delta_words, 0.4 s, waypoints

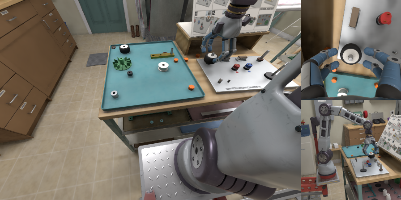R 290 261 444, 2 100 5, 34 4 -94, 61, tips 18 -39 141, 18 38 139, -18 39 138, -18 -39 139. Base. Camera 317, 0 81 58, 100 0 0

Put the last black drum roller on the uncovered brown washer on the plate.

R left 70 up 20 tipnear 1 ccw 5 close 1t500500498i500500500m500500500r500500500 B500500500
